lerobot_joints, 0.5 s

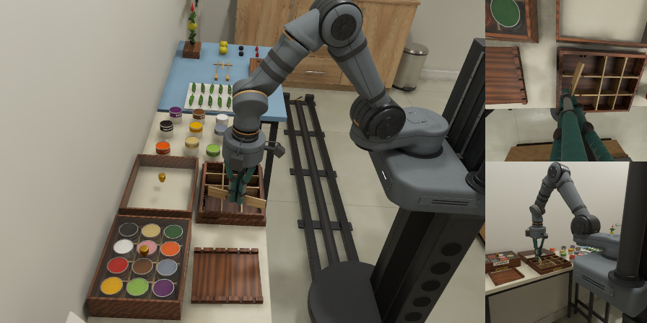R joints -22 8 28 117 -12 39 -41, 535 131 80, 3 -1 -100, 72 -69 3, 9. Torso joints 732. Base. Camera 568 940 802, -4 -80 -60, -100 -1 7
{"j1.pos": -21.7, "j2.pos": 8.2, "j3.pos": 28.2, "j4.pos": 116.9, "j5.pos": -12.2, "j6.pos": 38.6, "j7.pos": -40.7, "grip.pos": 7, "t1.pos": 732.1, "forward.pos": 0.0, "left.pos": 0.0, "turn_left.pos": 0.0}

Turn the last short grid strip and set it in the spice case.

{"j1.pos": -15.7, "j2.pos": 6.2, "j3.pos": 29.7, "j4.pos": 118.8, "j5.pos": -11.0, "j6.pos": 33.7, "j7.pos": -57.7, "grip.pos": 0, "t1.pos": 732.2, "forward.pos": 0.0, "left.pos": -0.1, "turn_left.pos": 0.0}
